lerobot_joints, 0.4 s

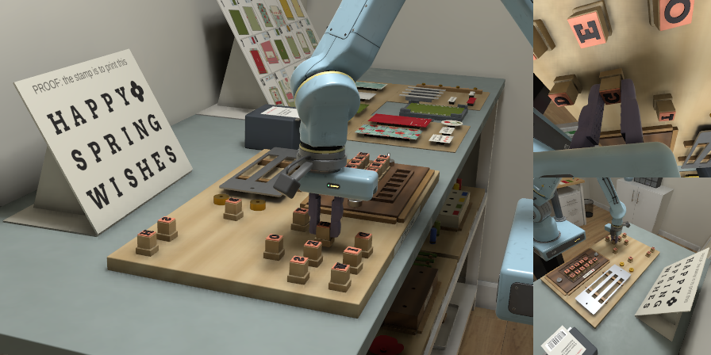R joints -25 34 9 118 -19 33 124, 437 234 875, 0 0 -100, 100 0 0, 19. Torso joints 507. Camera 135 1246 1287, 34 -89 -31, -93 -36 2
{"j1.pos": -25.2, "j2.pos": 33.9, "j3.pos": 8.8, "j4.pos": 118.4, "j5.pos": -19.3, "j6.pos": 32.9, "j7.pos": 123.6, "grip.pos": 27, "t1.pos": 507.2}

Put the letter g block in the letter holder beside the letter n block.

{"j1.pos": -15.5, "j2.pos": 26.0, "j3.pos": 12.9, "j4.pos": 122.6, "j5.pos": -19.7, "j6.pos": 35.9, "j7.pos": 116.8, "grip.pos": 21, "t1.pos": 507.0}
